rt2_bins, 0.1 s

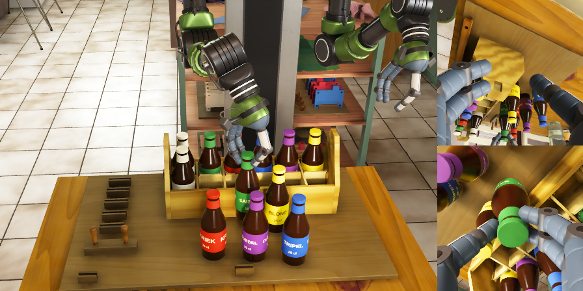R 630 -18 968, 0 0 -100, -59 -81 -1, 17, tips 0 -17 144, 12 17 146, -12 17 146. L 425 322 1024, 17 -30 -94, 87 49 0, 39, tips 0 29 145, 12 -27 146, -12 -27 146. Base. Camera 1645 1 1599, -86 -7 -51, -8 100 0

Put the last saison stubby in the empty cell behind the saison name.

0 123 123 142 127 129 128 251 128 128 128 128 128 128 128 128 128 128 128 128 128 128 128 177 128 128 128 128 128 128 128 128 128 128 128 128
